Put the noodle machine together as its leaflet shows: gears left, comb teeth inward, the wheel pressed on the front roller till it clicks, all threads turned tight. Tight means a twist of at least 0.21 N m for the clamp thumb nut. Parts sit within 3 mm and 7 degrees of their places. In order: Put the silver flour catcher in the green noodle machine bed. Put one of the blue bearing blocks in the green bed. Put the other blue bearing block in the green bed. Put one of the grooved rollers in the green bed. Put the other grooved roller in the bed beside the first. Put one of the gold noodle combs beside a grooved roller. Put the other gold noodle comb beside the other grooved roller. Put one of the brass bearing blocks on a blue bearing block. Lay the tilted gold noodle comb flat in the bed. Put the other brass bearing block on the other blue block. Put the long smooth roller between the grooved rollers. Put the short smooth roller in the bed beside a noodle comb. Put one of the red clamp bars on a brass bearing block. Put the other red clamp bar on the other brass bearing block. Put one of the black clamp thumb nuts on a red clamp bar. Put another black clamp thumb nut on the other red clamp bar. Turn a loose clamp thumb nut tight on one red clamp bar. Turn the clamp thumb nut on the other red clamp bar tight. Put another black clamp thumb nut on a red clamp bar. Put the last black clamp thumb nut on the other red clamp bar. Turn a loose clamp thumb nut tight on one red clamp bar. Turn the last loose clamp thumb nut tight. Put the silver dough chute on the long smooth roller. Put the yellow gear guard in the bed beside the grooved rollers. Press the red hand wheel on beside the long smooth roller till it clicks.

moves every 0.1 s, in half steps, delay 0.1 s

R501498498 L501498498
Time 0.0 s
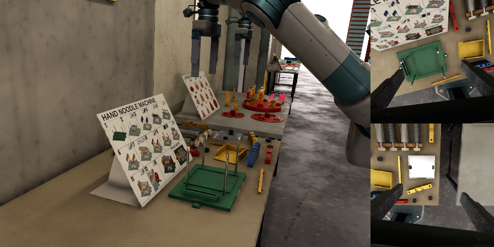C516 R572528629500600500549500587128e655478624 L518529510500600500549500587128e548477432

hold
L501500498
R504500498e496496505 Le495496503
Re498490506 Le492490501
Re498486509 Le490486499
R501500498e496484510 Le490484499
Re496482510 Le489482498
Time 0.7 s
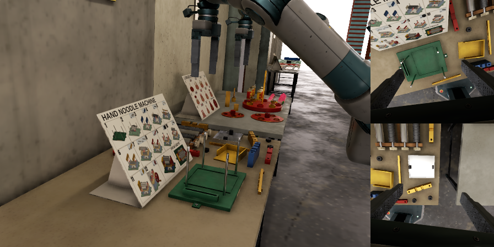C516 R572528629500600500549500587128e656477625 L518529510500600500549500587128e548475431

Re498478511 Le489478498
Re500476513 Le487476497
Re498474514 Le487474497
Re498472514 Le486472498
Re497470513 Le486472498
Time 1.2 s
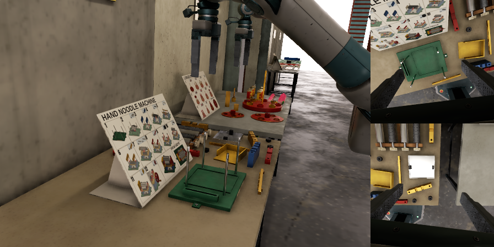C516 R572528629500600500549500587128e657471628 L518529510500600500549500587128e546470430

Re497470513 Le486472498
Re497472513 Le486472498
Re495472515 Le484472500
Re494470513 Le486470501
Re494470513 Le486470501
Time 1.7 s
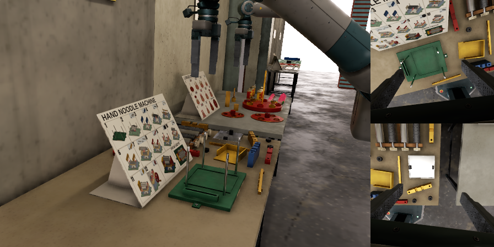C516 R572529629500600500549500587128e657464631 L518529510500600500549500587128e543463429

Re494470510 Le486470501
Re494470510 Le485472503
Re491470511 Le486470504
Re492474509 Le488474505
Re492478506 Le489478504
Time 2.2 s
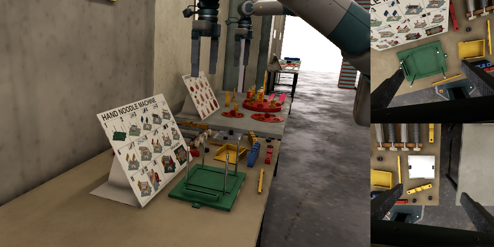C516 R571529629500600500549500587128e657457633 L518529510500600500549500587128e540456428

Re492484506 Le490484505
R503496497e492486503 Le493486505
Re492490503 L504496498e493490505
Le495494506
hold
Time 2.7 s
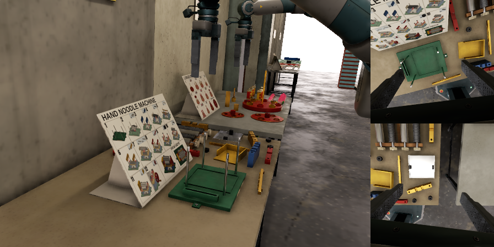C516 R572529629500600500549500587128e657452635 L518530510500600500549500587128e539451428

R501496498 L501496498
hold
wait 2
R498524487500498500460e485526508
R490556475500496500460e475546513
R482594463500496500460e460558513
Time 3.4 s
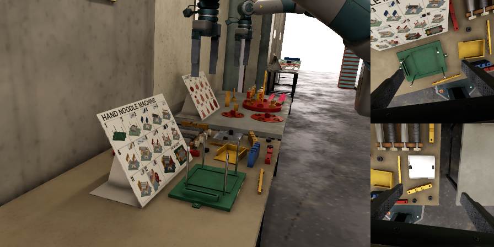C516 R571529629500600500549500587126e656452635 L518529510500600500549500587128e539451428

R475616455500494500460e451556505
R473630448500494500460e443556499
R473634445502492501479e439560495
R473634445500492503500e436564492
R473634445500492503500e434566488
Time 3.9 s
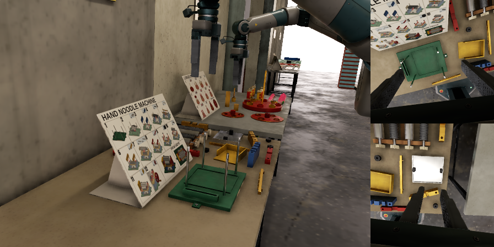C516 R566554620501600500545499589036e647464636 L518529510500600500549500587128e539451428

R473636445499492502500e431568482
R473636445499492502500
R472636447499492502500
R473630448500494503500
R477614454502494501500
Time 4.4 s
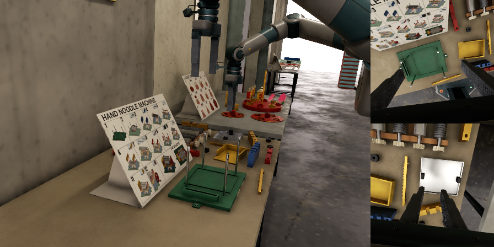C516 R560584608501600500539500592036e632479633 L518529510500600500549500587128e539451428

R482592463502494501500
R488556477
hold
hold
R503498500
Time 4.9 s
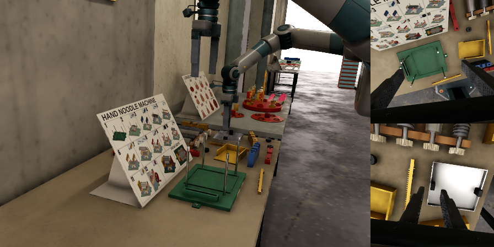C516 R555603601501600501536499593036e623491628 L518529510500600500549500587128e539451428

hold
hold
hold
R503496500
R506496500
Re497498497
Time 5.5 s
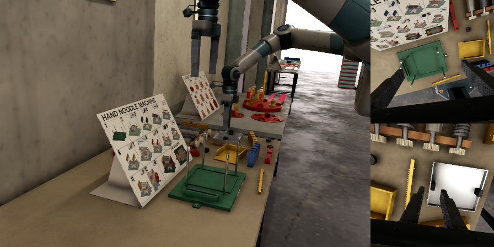C516 R556603601500600500536500593036e623491629 L518529510500600500549500587128e539451428

hold
hold
hold
hold
R501518498e499530502
R500538500e497554503 L503498500
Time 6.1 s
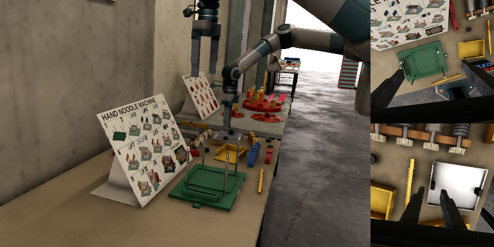C516 R556603601500600500536500593036e623490628 L518529510500600500549500587128e539451428

R502562501
R500570500499500502500
R501568498
R501554498
R503532500
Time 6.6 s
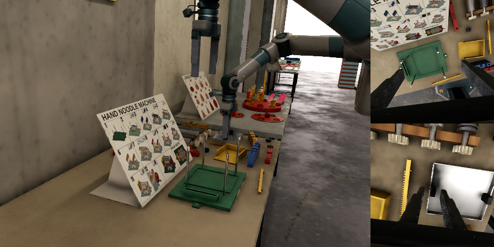C516 R556615601500600500536500593036e622501628 L518529510500600500549500587128e539450428

hold
hold
hold
R503498500500500500464
hold
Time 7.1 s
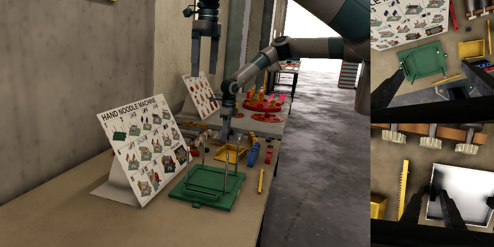C516 R556619601500600500536500593036e622504628 L518529510500600500549500587128e539450428

hold
R501498498
R501492498
R501466498
R506432500
R524398500
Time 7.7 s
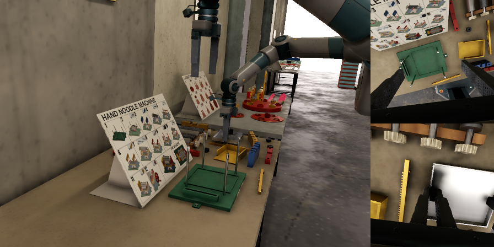C516 R556617601500600500536500593014e622504628 L518529510500600500549500587128e539450428

R552380498e543416529
R585382497e568410540
R612392496e581420544
R627402496e596428545
R633406496e602436543
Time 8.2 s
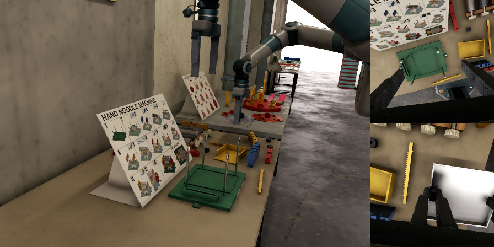C516 R570593600499600500536500593014e634486636 L518529510500600500549500587128e539451428

R633408496e608438537
R630410493e609450533
R614422493e602480532
R595436494e587498528
R558460497e552504516
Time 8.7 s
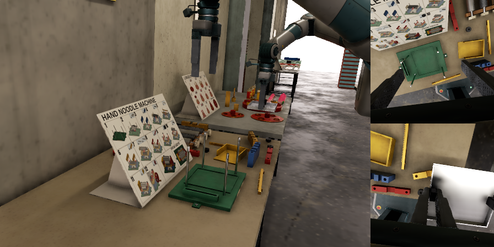C516 R597574599499600500536501593014e659474645 L518529510500600500549500587128e539451428

R528480498e519506506
Re500500500
hold
hold
B501500501
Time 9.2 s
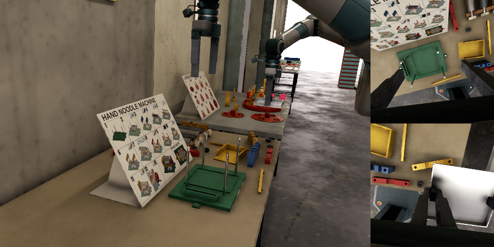C516 R602571599500600500536501593014e666474647 L518529510500600500549500587128e539451428

B506500509
R503498500501500498500 B516500523
B527500538
B537500551
B544501561
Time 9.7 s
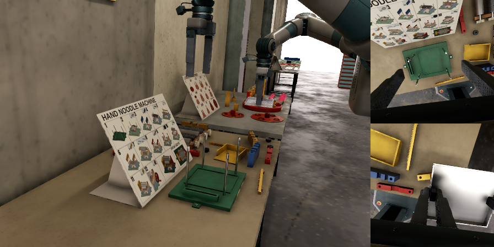C516 R587571597500600500528500596014e651474649 L510529501500600500542500591128e537451423

B547502567
B547502567
B543501562
B537501554
B529501542
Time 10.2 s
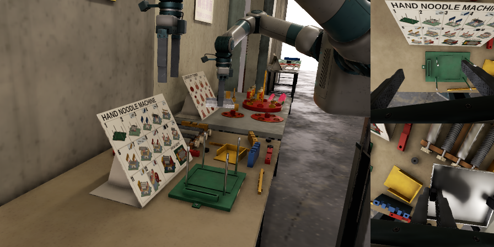C516 R540571582501600500505500600014e591474648 L488530471500600500519500598128e534451401

R506496500 B519500527
hold
hold
hold
hold
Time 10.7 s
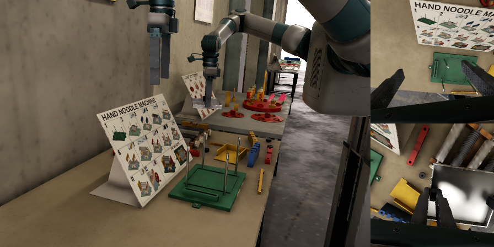C516 R529571576500600500498500600014e570474644 L484529462500600500513500599128e534451393

hold
hold
hold
hold
hold
